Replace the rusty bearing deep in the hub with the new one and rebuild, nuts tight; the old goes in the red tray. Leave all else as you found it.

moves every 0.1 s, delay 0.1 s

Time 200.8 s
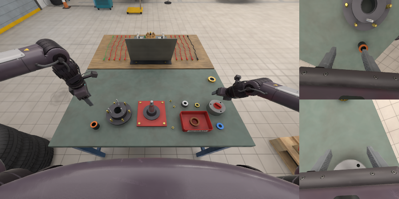C555 R624651370514585551596501473082e624554267 L414625340500600500545500411060e378537278 E500555

R525516520501506499500e483511529
R513515510501505500500e487511520
R505509502
R501502499
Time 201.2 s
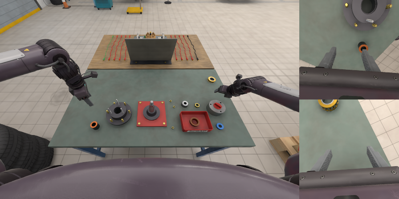C555 R634658378518585550594501466082e618558278 L414625339500600500545500411060e378537278 E500555

hold
hold
hold
B505499500
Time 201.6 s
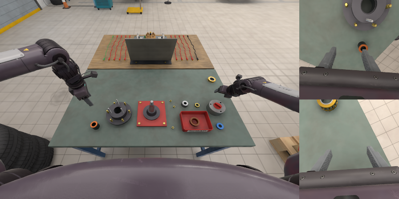C555 R634658378518585550594501466082e617559279 L414625339500600500545500411060e378537278 E500555

B513499500
B523500500
B531500500
B537500500
